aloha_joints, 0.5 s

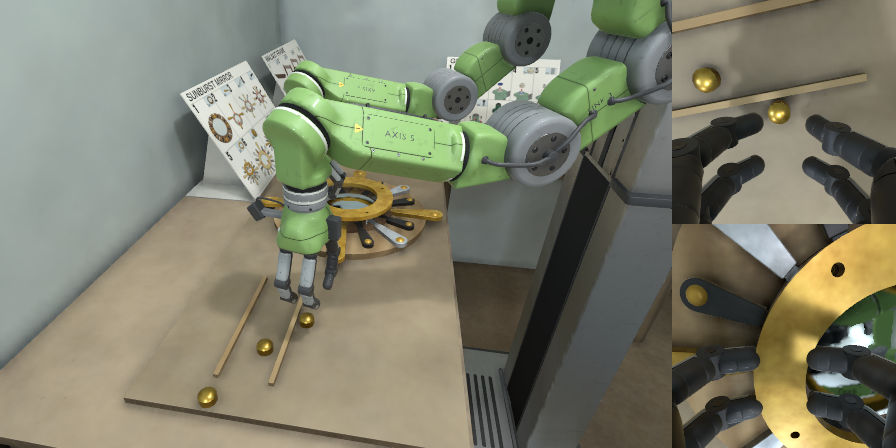R joints -21 2 36 65 133 132 -27, 486 -35 862, -5 1 -100, -100 0 5, 28, tips 19 -22 129, 18 22 129, -18 23 130, -18 -23 129. L joints 19 -31 70 64 47 -130 106, 416 314 892, 0 0 -100, -21 -98 0, 31, tips 18 23 147, 18 -23 147, -18 -23 146, -18 23 146. Torso joints 774. Base. Camera 290 786 1304, 15 -84 -52, -98 -18 0
[0.336, -0.535, 1.227, 1.113, 0.825, -2.274, 1.847, 0.24, 0.018, 0.023, 0.147, 0.018, -0.023, 0.147, -0.018, -0.023, 0.146, -0.018, 0.023, 0.146, -0.367, 0.043, 0.621, 1.128, 2.317, 2.312, -0.479, 0.23, 0.019, -0.022, 0.129, 0.018, 0.022, 0.129, -0.018, 0.023, 0.130, -0.018, -0.023, 0.129, 0.774, 0.000, 0.000, 0.000]

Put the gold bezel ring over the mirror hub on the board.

[0.336, -0.535, 1.227, 1.113, 0.825, -2.274, 1.847, 0.24, 0.018, 0.023, 0.147, 0.018, -0.023, 0.147, -0.018, -0.023, 0.146, -0.018, 0.023, 0.146, -0.365, 0.057, 0.574, 1.123, 2.362, 2.250, -0.442, 0.11, 0.019, -0.010, 0.123, 0.018, 0.002, 0.117, -0.018, 0.000, 0.116, -0.018, -0.003, 0.119, 0.774, 0.000, 0.000, 0.000]
